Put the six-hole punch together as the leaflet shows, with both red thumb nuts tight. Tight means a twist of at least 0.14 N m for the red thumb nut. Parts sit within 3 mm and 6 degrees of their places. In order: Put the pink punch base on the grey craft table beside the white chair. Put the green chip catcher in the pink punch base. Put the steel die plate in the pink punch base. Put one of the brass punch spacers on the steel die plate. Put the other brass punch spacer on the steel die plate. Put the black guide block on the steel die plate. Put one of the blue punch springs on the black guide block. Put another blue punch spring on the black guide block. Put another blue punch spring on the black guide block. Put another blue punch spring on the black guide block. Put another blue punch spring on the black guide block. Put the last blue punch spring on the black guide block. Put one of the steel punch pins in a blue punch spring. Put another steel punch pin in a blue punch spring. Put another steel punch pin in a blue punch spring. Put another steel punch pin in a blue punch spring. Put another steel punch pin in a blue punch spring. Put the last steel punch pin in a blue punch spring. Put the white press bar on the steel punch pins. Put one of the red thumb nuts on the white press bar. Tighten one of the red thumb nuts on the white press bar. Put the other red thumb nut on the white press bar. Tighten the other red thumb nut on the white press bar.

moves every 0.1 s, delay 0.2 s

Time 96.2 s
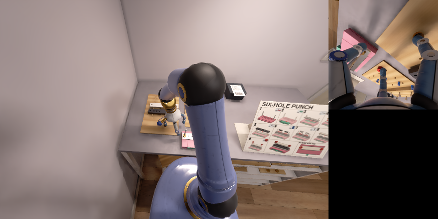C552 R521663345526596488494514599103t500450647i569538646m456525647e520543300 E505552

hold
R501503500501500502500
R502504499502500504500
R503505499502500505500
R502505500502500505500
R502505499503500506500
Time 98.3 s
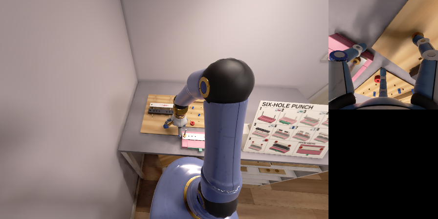C552 R522668345501600500491500600103t500450647i569538645m456525647e531540298 E505552

hold
hold
R500503501
R500504501
R500504500
R500505500
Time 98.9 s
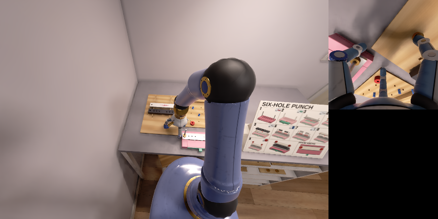C552 R522669345501600501491499600103t500450647i570538645m456525647e531540298 E505552

hold
hold
hold
R499504500499500499500
R500505500499500500500
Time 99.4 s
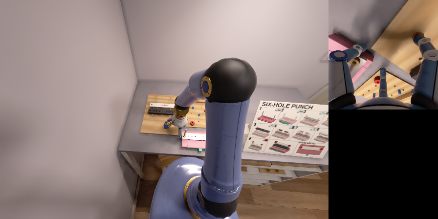C552 R522669345500600501491499600104t500450647i570538645m456525647e532540298 E505552

R500506500500501501500
R500506500500501501500
hold
hold
Ri499500501
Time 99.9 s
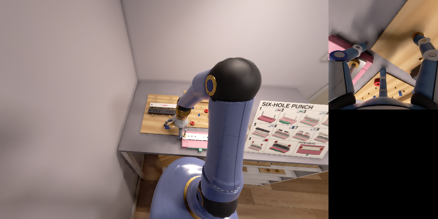C552 R522670345495600503492497600104t500450647i570538645m456525647e534540299 E505552

hold
Ri499500500
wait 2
R499500500498500496500i500500501
R499496501497500494500
R498494501497499493500
R498493500497500493500
R499494500497500494500
